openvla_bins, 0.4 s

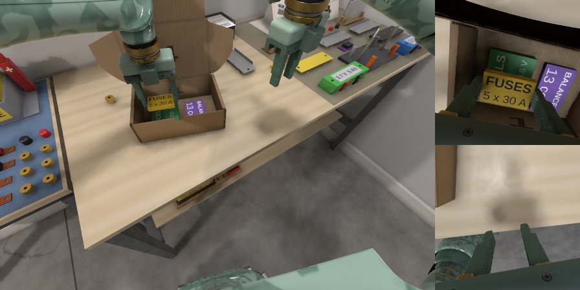R 149 -158 424, 0 57 82, 79 -50 35, 38. L -152 -122 490, 0 57 82, 98 -18 12, 69. Base. Camera 408, 0 -57 -83

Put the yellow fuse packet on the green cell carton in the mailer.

128 128 128 128 128 128 87 128 140 145 127 128 128 185 128 128 128
